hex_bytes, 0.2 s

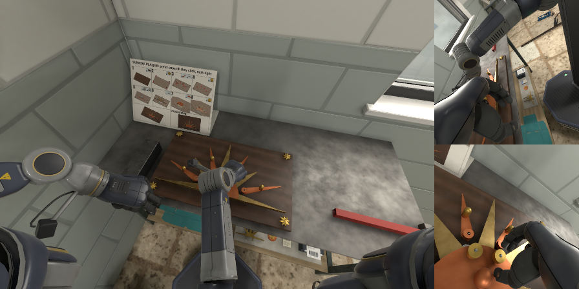R 49 627 310, 2 100 3, 55 -4 84, 38, tips 16 18 125, 24 71 126, 6 72 126, -10 40 66, -22 39 59. L -202 497 155, 4 100 0, -100 4 1, 32, tips 15 -23 124, 24 -70 126, 6 -71 125, -10 -40 66, -22 -39 60. Base. Head 0 53. Camera 683, 0 80 60, 100 0 0

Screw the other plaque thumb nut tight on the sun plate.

8607E37218267FC801A457F98107FF800800800800800800800800800800800800800800800800800800A9F800800800800800800800800800800800800800800800800800800800800
